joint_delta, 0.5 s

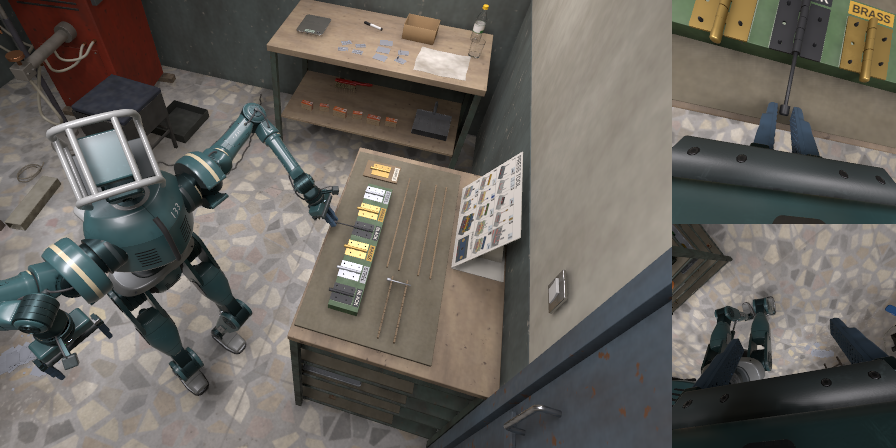R joints 19 118 15 126 -47 100 -141, 257 -328 350, 0 0 -100, 0 -100 0, 110. L joints 84 110 -110 121 -131 42 52, 337 531 52, 51 22 -83, 38 -93 -1, 18. Torso joints 419. Base. Camera 887 -287 1317, -34 51 -79, 80 60 5

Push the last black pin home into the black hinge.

L477472557465655577394500 B500500500
